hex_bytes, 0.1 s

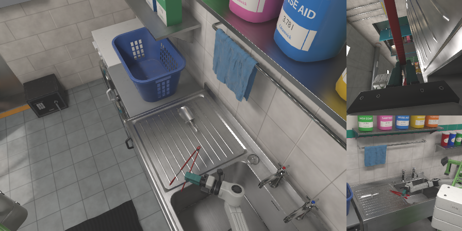R 17 1075 487, -92 0 40, 0 100 0, 15. Camera 1950, -4 78 62, 100 5 0

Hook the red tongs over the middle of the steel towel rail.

8017767FF8058007EFFFF
